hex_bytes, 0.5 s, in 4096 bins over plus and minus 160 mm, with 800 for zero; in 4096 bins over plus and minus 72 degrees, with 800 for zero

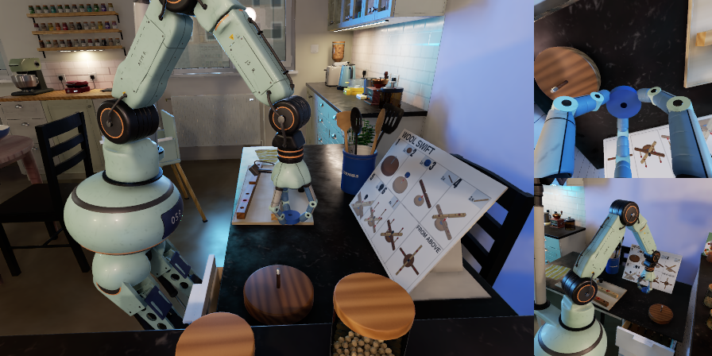R 49 389 656, 1 100 1, 73 -1 68, 42, tips 0 -28 146, 26 15 146, -24 14 146. Base. Camera 527, -1 40 92, 100 3 0

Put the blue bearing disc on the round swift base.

4643A47A88028028EECF1800800800800800800800800800800800800
